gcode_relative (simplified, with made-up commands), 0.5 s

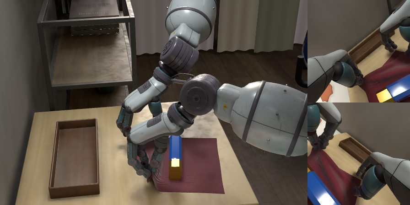R 727 249 47, 1 1 -100, 95 32 1, 36, tips 21 30 153, 30 86 155, 6 85 155. L 694 432 70, 3 1 -100, -100 -3 -3, 0, tips 22 -50 155, 30 -66 156, 6 -61 155. Camera 615 1312 757, 6 -87 -49, -100 -6 -2

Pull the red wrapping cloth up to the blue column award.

T1 G91 G1 X-1.0 Y2.2 Z-21.1 A-0.5 B0.4 C0.1 S35.1
T2 G91 G1 X-0.1 Y0.1 Z0.0
